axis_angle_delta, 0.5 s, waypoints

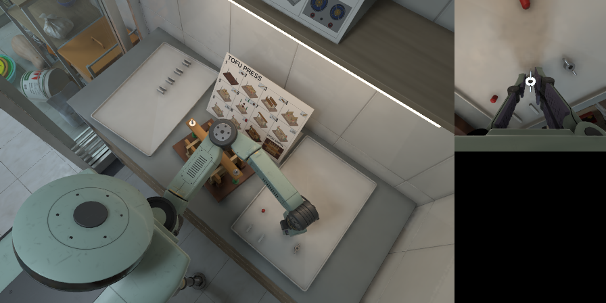R 523 -340 48, 0 0 -100, -60 -80 0, 16. Base. Camera 234 -267 1212, 31 24 -92, 63 -77 1

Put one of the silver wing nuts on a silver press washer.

position: 6.9 16.0 6.5; rotation: 0.01 -0.01 -1.00 12.8; gripper: 1.0
